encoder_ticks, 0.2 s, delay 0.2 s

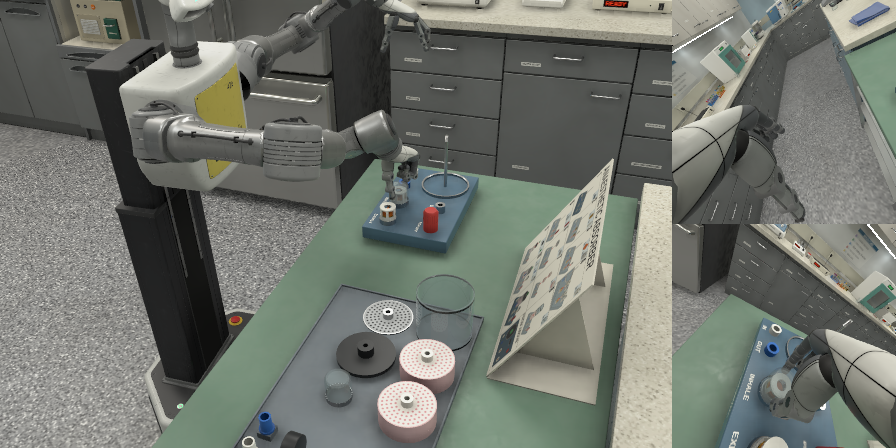R joints 95 42 -98 120 62 -35 44, 538 74 88, -1 -1 -100, 35 94 -1, 27, tips 14 21 134, 16 79 135, 7 48 68, -11 46 60. L joints -5 80 38 131 73 -100 50, 444 540 274, -1 -1 -100, -93 -36 1, 104, tips 9 10 133, 25 -112 135, 7 -113 135, -11 -113 131. Torso joints 693. Base. Camera 888 -1304 954, -29 77 -56, 95 31 -7
3123,2527,932,3411,2757,1653,2544,27,14,21,134,16,79,135,7,48,68,-11,46,60,1996,2962,2476,3544,2882,913,2620,104,9,10,133,25,-112,135,7,-113,135,-11,-113,131,693,0,0,2048

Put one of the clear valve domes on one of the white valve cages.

3054,2455,1006,3471,2546,1238,3121,12,12,32,132,17,67,133,7,48,68,-11,46,60,1997,2963,2478,3542,2885,911,2620,104,9,10,133,25,-112,135,7,-113,135,-11,-113,131,691,0,0,2048
